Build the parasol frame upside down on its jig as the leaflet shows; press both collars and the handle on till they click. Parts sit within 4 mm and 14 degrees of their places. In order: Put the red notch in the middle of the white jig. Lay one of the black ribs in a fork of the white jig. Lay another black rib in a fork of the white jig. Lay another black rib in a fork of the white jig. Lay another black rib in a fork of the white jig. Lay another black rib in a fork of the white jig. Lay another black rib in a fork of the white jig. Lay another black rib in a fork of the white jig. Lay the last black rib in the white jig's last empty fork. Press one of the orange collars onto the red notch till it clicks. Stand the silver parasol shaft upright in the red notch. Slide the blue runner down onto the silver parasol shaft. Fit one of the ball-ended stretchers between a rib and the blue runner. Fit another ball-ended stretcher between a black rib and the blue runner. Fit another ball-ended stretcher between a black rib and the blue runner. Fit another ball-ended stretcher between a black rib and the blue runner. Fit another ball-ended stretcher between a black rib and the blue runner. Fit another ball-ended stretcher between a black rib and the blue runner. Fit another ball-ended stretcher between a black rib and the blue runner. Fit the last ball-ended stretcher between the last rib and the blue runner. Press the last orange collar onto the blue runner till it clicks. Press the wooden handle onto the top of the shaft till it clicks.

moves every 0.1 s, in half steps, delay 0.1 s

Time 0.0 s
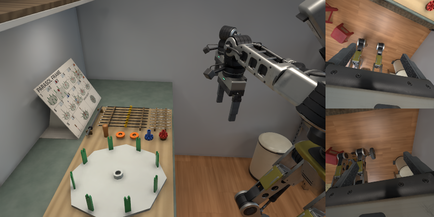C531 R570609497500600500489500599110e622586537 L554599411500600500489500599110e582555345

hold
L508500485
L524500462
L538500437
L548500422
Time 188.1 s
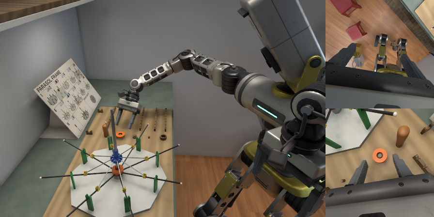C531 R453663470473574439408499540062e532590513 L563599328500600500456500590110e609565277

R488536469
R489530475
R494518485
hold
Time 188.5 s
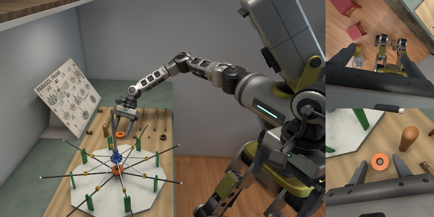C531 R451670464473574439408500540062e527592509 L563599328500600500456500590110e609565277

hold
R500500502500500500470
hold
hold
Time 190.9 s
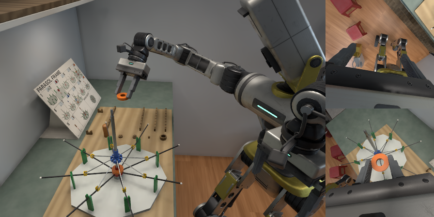C531 R465594422468574441412499547040e524583508 L563599328500600500457500590110e609565277

R484478411
R473500415
R473510433
R480510454
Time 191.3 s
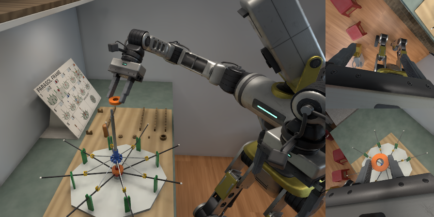C531 R461590404468575442412500548040e512577495 L563599328500600500456500590110e609565277

R489504477
R497502494
hold
hold
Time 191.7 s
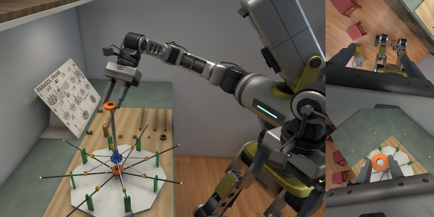C531 R459591399468575442412500548040e509577490 L563599328500600500457500590110e609565277

R500500500
hold
R500508502
R499524506
R497540506
R499552504
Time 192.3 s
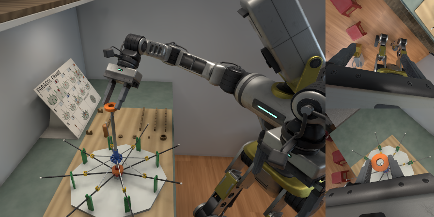C531 R459593400468575442412500548040e509578491 L563599328500600500456500590110e609565277

R500566500
R500582500
R502594500e508520511
R502596500e508520511
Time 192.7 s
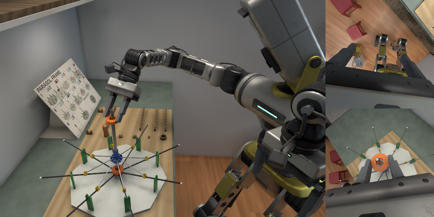C531 R459607400468575442412499548040e511582494 L563599328500600500456500590110e609565277

R502592500e505522509
R500584498e502520502
R500568498
R500554500
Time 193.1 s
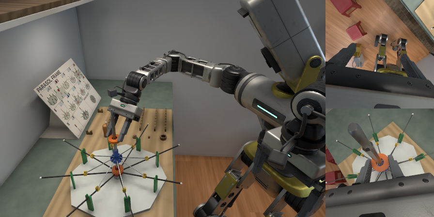C531 R459627400468575442412500548040e512587495 L563599328500600500456500590110e609565277

R500536502
hold
R500502500
hold
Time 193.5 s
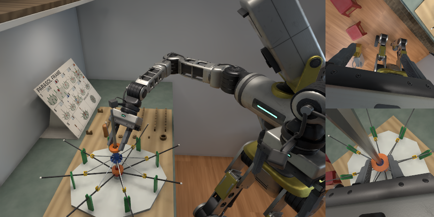C531 R459635400468575442412500548040e512589495 L563599328500600500456500590110e609565277

hold
R500504500
R500506500
R500510500
R500510500
